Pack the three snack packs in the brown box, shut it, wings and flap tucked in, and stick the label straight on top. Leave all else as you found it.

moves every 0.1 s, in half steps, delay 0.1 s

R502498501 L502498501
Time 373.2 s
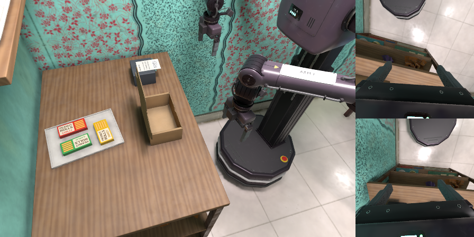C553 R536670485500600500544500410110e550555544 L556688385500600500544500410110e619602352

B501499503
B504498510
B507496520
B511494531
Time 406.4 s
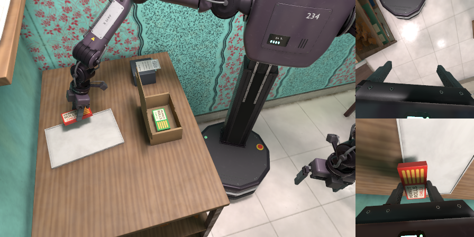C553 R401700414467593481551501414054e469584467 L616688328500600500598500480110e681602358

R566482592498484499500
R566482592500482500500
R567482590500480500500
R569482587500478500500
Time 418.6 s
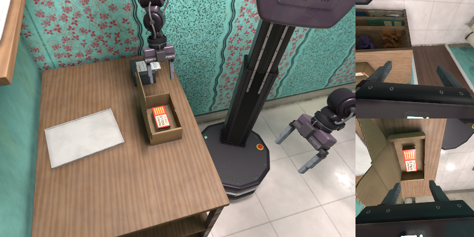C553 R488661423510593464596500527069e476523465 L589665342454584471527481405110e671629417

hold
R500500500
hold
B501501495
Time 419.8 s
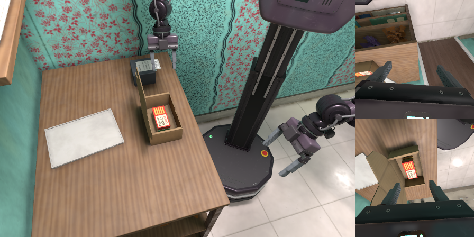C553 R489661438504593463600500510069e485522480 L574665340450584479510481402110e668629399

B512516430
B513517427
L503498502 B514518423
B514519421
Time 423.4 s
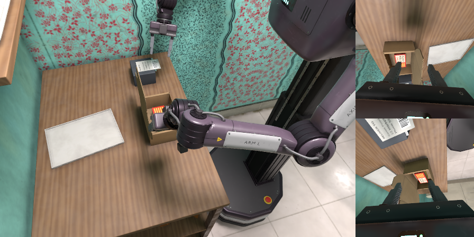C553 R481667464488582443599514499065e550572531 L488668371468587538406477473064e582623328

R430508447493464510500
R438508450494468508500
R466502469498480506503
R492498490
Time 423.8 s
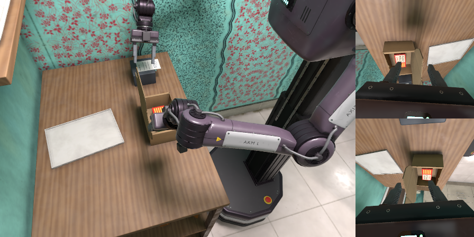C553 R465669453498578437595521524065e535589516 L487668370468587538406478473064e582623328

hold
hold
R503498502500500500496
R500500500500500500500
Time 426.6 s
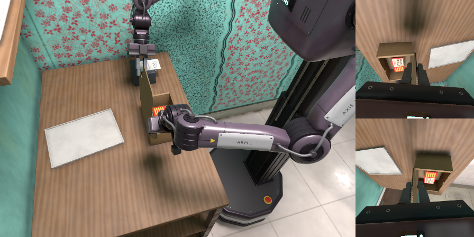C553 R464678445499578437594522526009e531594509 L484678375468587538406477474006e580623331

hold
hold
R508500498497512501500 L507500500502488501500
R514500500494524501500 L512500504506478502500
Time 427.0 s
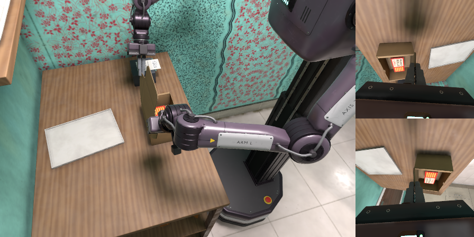C553 R464678445498578437594522525002e531594509 L484678375468587538407477473002e580623331

R519500501493528500500 L517500504506472502500
R519502501494528498500 L515500506506470502500
R518502498494530498500 L514502505509468501500
R517502497493532495500 L513502506509466501500e540516520
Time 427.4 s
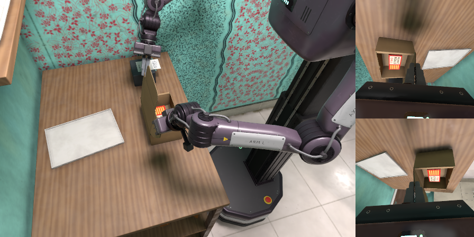C553 R467678446485575435598522503002e540595516 L487678376459585534415478452002e589627332

R518502495493534495500e530496520 L512500508508466498500
R518502495493534495500e531496519 L510500510508466498500
R517500493493534495500 L509500508508464498500
R516500491495534494500 L508500510508464498500
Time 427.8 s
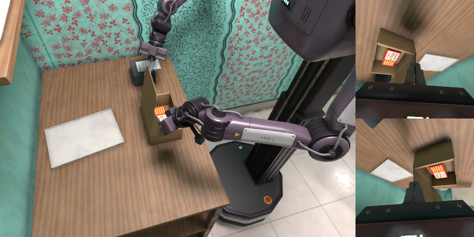C553 R471679445469572438595517472002e551594522 L489679378451583526433483428002e600630336

R516498491495534494500 L508500510509466497500
R514498490495532494500 L506498512508466496500
R515500489495532494500 L506498512507466497500
R514500487495534494500 L505498511507466497500
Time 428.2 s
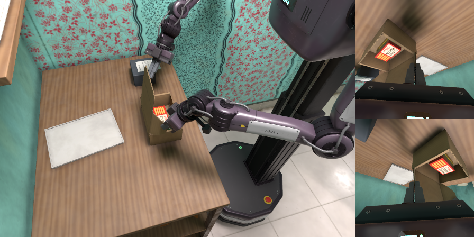C553 R473679443458572444586512450002e555594524 L490679380447583518452488413002e603631338

R515498486497534493500 L504498512508466496500
R514498487497532493500 L503498514508466496500
R513498485496532495500 L503498514507466497500
R511498484496534495500 L503498514506466499500
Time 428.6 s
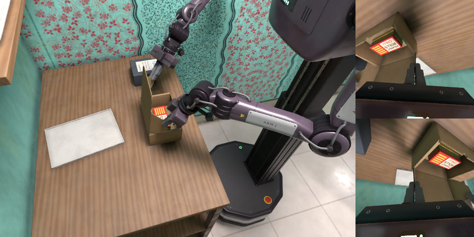C553 R476679441448573455570506429002e559597524 L490679383446584508476494403002e603631340

R511498484497534498500 L503496514506466499500
R510498482497532498500 L501496516506466499500
R510498482497532498500 L501498516504466501500
R510500482496534499500 L501498516504466501500
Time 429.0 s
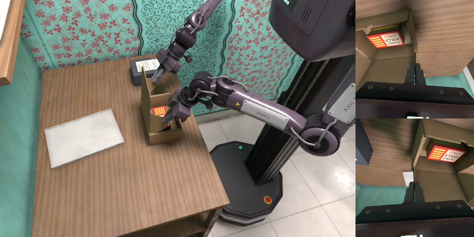C553 R477678438440574469549503413002e564604520 L490679387446584496503497400002e597631340

R511502484494532505500 L503500517504468505500
R515506486493528510500 L507504515502472511500
R520512492491518520500e516520484 L515510513498482520500
R524520500490506529500 L520516509494492530500
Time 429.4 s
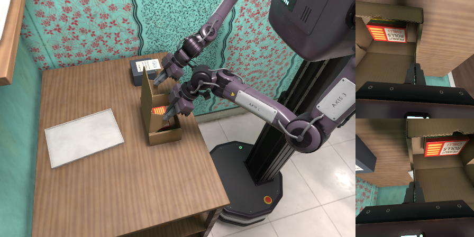C553 R480680435428567481525500403002e569612513 L492680390441579483528500404002e586628340

R524524504490498532500 L523520506492500533500
R523526506492498533500 L524522504492502533500
R521526505493498534500 L520524502490504532500
R518528505493496534500 L519526501489504534500
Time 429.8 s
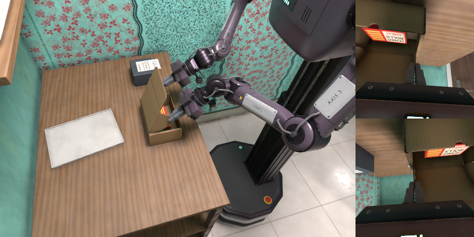C553 R484685436415548477526499403002e573615511 L495685391425562479527500404002e586628339

R517528504493496531500 L516526501490502532500
R514528505494498530500 L515522503491502530500
R512526504493498527500 L512520501492502526500
R510522502496498524500 L512518501494500523500
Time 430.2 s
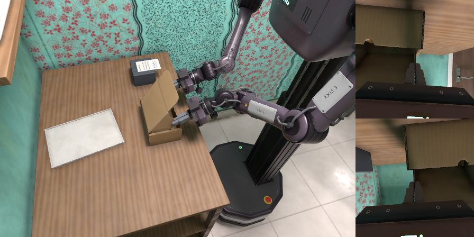C553 R487690437407524473528501404002e578621503 L498690392412540476525499403002e587630346

R507512500498498513500 L507510500496500512500
R506504499 L503502499499500504500
hold
hold
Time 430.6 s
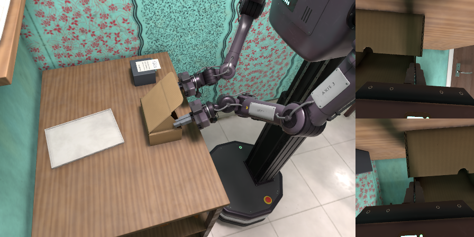C553 R487692437405515472528502404002e579625497 L499692392409532476525498403002e589630352

hold
hold
L503498499500500500516
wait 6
R503502499
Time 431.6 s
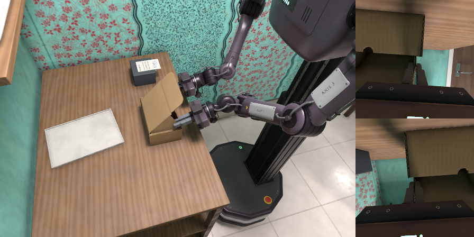C553 R487693437405515472528502404002e579625497 L499692392409533476525498403014e589630352

L514492500e498498492
L537482506500502500500e510500482
R503500499 L548466509498512499500e527504458
L543444508496524495500e537500421
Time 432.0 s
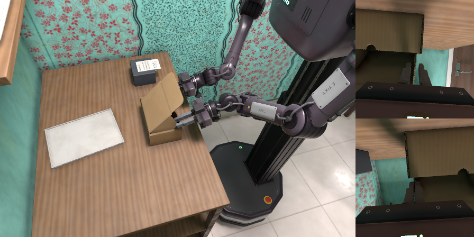C553 R488693437405515472528502404002e579625496 L504690394408533478523498403018e591631347

L533430501493532493509e529488398
L526426498493536493500e510474395
L518428498493536493518e496462397
L512432501493536493500e490454406
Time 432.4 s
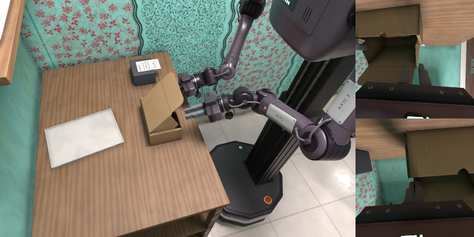C553 R488693437405515472528502404002e579625497 L510677394407537496502493400018e595628330

L503438502495536494527e485448412
L493442503495536494500
L479448502493536493514
L466452503493536493500
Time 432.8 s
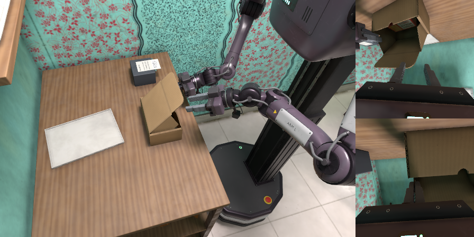C553 R488693437405515472528502404002e579625496 L511663394412543519475489404045e592617310

L458460505493538493515
L452472506494538491500
L452482506494536491514
L457492506492536490500
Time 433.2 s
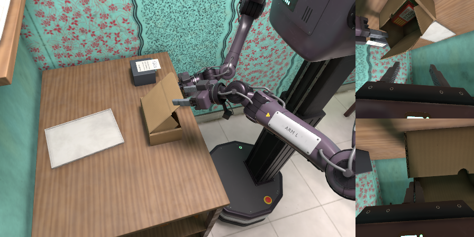C553 R488693437405515472528502404002e579625496 L502654396422549540448486416073e587603299

L463502511492536490507e451464497
L469508513494536491500
L474514513494536491503
L477520516492536490500
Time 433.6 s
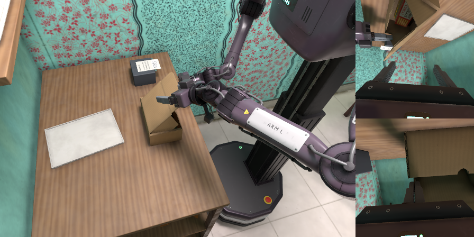C553 R488693437405515472528502404002e580624497 L493654398439556556426486434092e577596298

L480522518491536492500
L481524516493536493500
L486528517494534491500
L491530516495532489500
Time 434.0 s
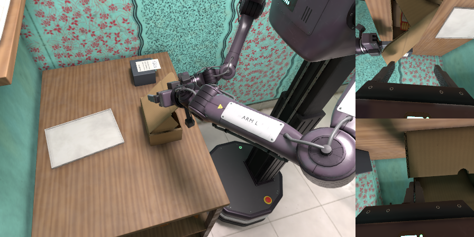C553 R488693437405515472528502404002e580624497 L488659402460563567410489457095e566593303

L503534514498522489504
L514534507502510487500
L521534505504502483500
L522540503504500481500
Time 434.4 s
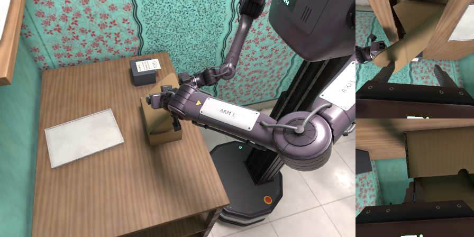C553 R488693437405515472529502404002e580625496 L488666405478566572404497473095e558592311

L520544502504500481504
L519544504505500479500
L513544502505500479500
L506546499502500480497
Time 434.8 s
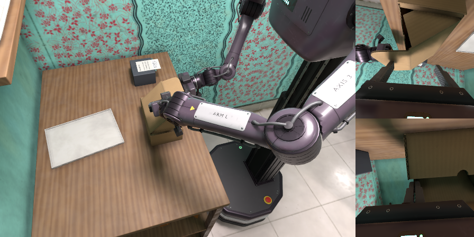C553 R488693437405515472529502404002e580625496 L491675406490565575405516474099e555596318

L498546496503500482507
L489542495502500487500
L490532493500498493500
L496516495499498497500
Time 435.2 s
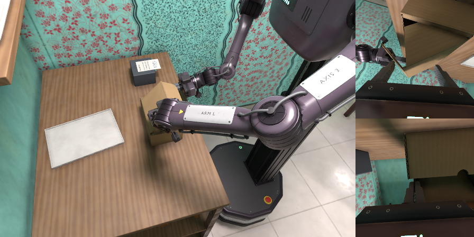C553 R488693437405515472529502404002e579624497 L490684406499563578408530475097e551598328

L502506497497500501500
hold
hold
hold
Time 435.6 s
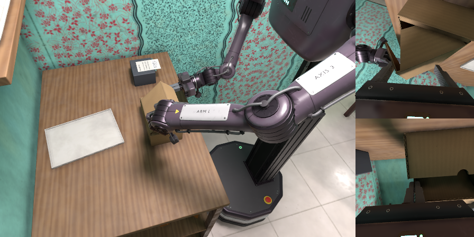C553 R488693437405516472529502404002e579624497 L489685405500563577408531475097e550598329

hold
R503498499500502500514
R503498499500502500512
hold
hold
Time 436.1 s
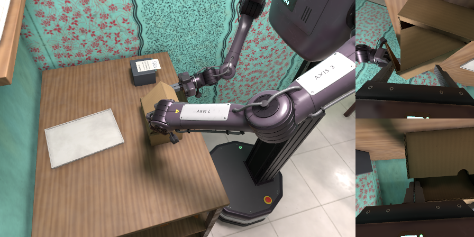C553 R488693437405516472528502404002e580624497 L489685405500563577408531475097e550598329

hold
hold
R513498502
R531494507
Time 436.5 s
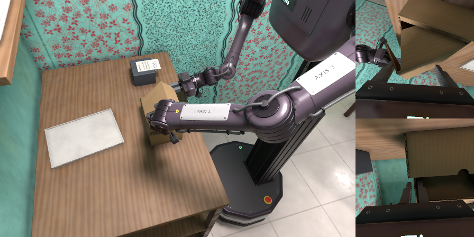C553 R488693437405516473528502404014e580624497 L490685405500563577408531475097e550598329

R545490512
R550490513
R536492518507496500500e503484527 L498506496499498502500
R511496527519490501500 L492512497500498500500
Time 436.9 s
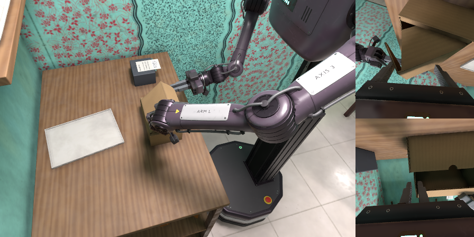C553 R497691440405516472529502404014e584622500 L490685405500563577408531475097e550598329

R493496534527486499505 L487516498
R490496539530486499500 L487516498
R490498542531486497510 L490518498497500505500
R492498540533484498500 L495518497496498509500
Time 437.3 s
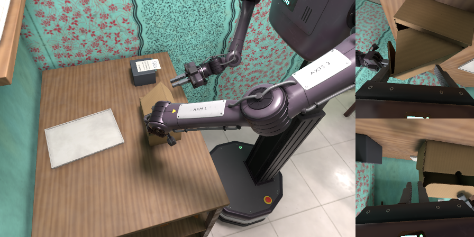C553 R496691448409523467538522410015e580616510 L487688405500563578408531475097e549598334

R493494539533484498506 L501518498495498518500
R494494537533486498500 L506520499493498524500
R494498537533486498500 L510518500492498526500
R491498538531484497500 L513516499492500526500e524510465
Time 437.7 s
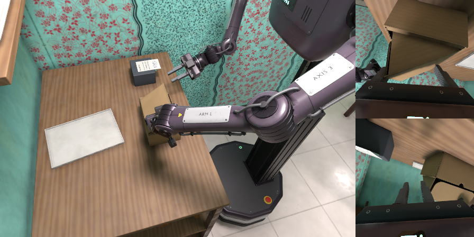C553 R494690457413534464548542423028e574606519 L487691405490565575405516474097e552600331

R491498538531484497503 L513514499492500526500e520508470
R493498539533486498500 L513514499491498523500
R495498528524490500500 L510510500494498515500
R499496512510494500500
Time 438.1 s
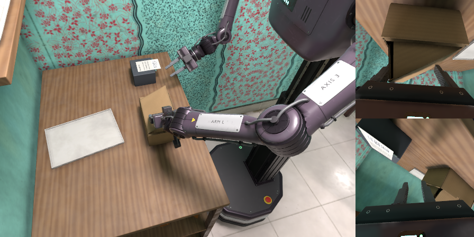C553 R492690466418544464557558441031e568597526 L489694406478567571404497473097e557603323

R502498501 L507504497499500502500
hold
hold
hold
R499498516514494500500 L514484500499504502503
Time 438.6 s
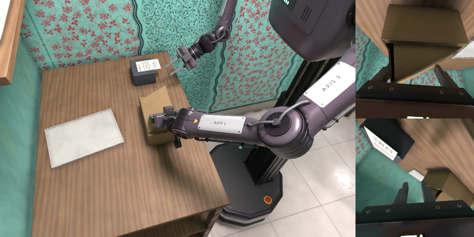C553 R492690467419545463558559444031e567595527 L489694406476566571404495473097e558603322

R494498533527488499500 L525468503497506505484
R494496540533484498500 L533466506495504514500
R494496540533484498500 L540478508496502519480
R494498540533486498500 L536502508498502513500
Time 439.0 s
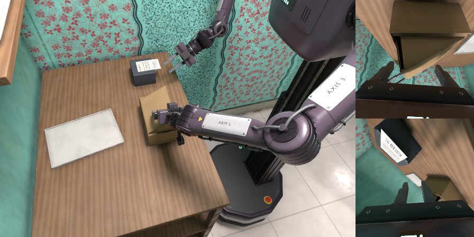C553 R490690474422553466563568462031e563587530 L494689407474566570404487476088e562602315

R494498540533486498500 L524524504498500506491
R494498540531484497500 L510530502
R492498540531484497500 L512536501
R493498539533486498500 L506530499
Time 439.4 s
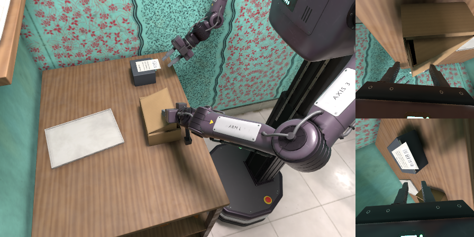C553 R489690482426561470567573484031e561581532 L498692408471566569404482477072e564604315

R494496540533486498500 L506524499
R494496540533486498500 L506520499
R494496537530486499500 L507520497501500498503
R497496522518492498500 L507516497
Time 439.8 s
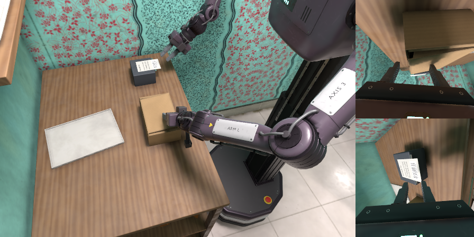C553 R486689492431569480568572513031e557574533 L499698408471566569404482477072e564607319

L506512499500500500464
L503506499
L501504496
L498504496
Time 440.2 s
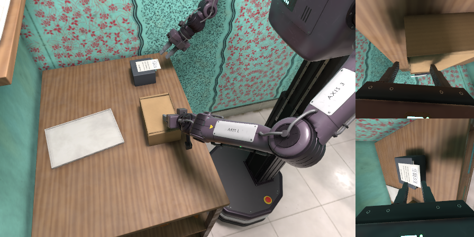C553 R486689494432571482568571518031e557573533 L499700408470565570404481477074e565608319

L498506496
L501508496
hold
hold
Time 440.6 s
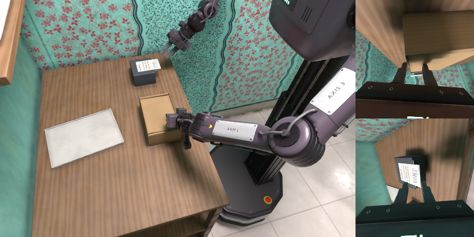C553 R486689494432571482568571518031e557573533 L498699408470565570404481477036e564607320

hold
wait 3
R501500498
hold
R501500498
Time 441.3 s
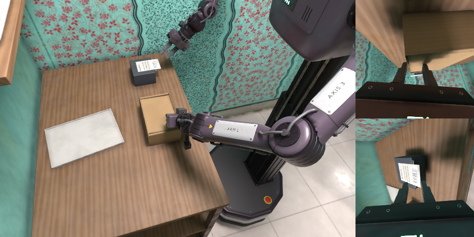C553 R486689494432571482568571518031e557573533 L498699408471564571404481477036e564607320

hold
hold
L501500498500500500500
hold
hold
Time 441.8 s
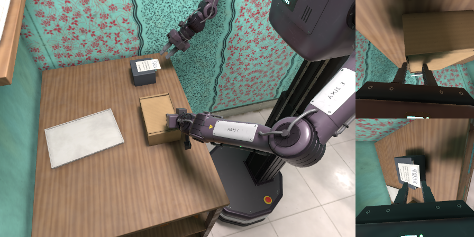C553 R486690494432571482568571518031e557573533 L498699408470564571404481477036e565608319

hold
L503498499500500500500
R503498499
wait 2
R501500498 L501498498500500500518
R492514497
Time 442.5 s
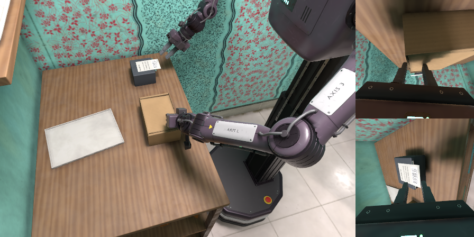C553 R486690494432571482568571518031e557573533 L498699408471564571404481477036e565607319

R485530494 L501496498
R478536492 L502482497497498498500
R474534492 L501464491496498495505
R472528491 L489454470494498491500
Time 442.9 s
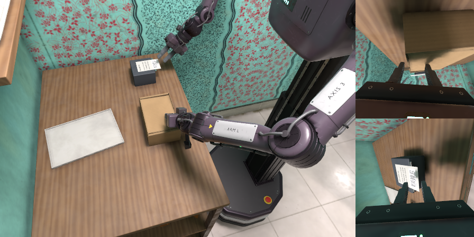C553 R482695493432571482568571518031e558580531 L498697408471565570404482477054e565607318

R475524490 L474454450489498488500
R481508492 L461466429486498481500
R489492495 L454478419486496478485
R494480498 L454484422485496480500
